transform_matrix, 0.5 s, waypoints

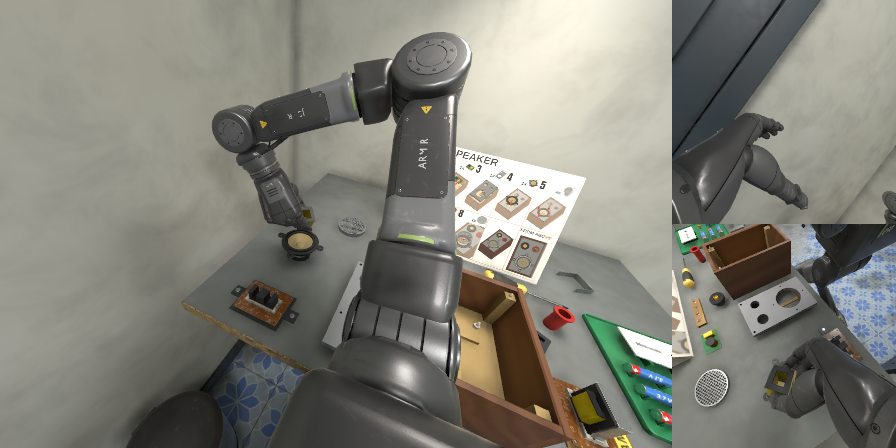R 286 -464 124, -13 -62 -77, -62 66 -43, 21, tips 15 20 124, 15 69 125, 6 45 62, -10 42 56, -22 41 51. L 452 150 290, 18 -98 -7, -93 -15 -34, 96, tips 15 12 123, 21 -106 124, 4 -106 125, -13 -107 122, -28 -104 102. Base. Head -68 35. Camera 95 -83 438, 23 -76 -61, -92 -37 13
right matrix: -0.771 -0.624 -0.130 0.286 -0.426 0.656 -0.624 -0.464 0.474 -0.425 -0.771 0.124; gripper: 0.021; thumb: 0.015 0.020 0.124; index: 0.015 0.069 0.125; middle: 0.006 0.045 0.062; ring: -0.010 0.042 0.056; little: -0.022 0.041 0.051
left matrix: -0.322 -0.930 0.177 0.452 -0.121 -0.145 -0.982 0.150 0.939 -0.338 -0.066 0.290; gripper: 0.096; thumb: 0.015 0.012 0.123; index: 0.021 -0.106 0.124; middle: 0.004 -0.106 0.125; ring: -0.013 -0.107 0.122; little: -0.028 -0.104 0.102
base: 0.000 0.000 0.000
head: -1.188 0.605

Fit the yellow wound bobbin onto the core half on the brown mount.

right matrix: -0.877 -0.351 -0.328 0.285 -0.221 0.901 -0.374 -0.368 0.427 -0.256 -0.867 0.116; gripper: 0.007; thumb: 0.016 0.033 0.122; index: 0.016 0.057 0.123; middle: 0.006 0.045 0.063; ring: -0.010 0.043 0.056; little: -0.021 0.040 0.052
left matrix: -0.323 -0.930 0.177 0.451 -0.120 -0.146 -0.982 0.150 0.939 -0.339 -0.065 0.289
base: 0.000 0.000 0.001
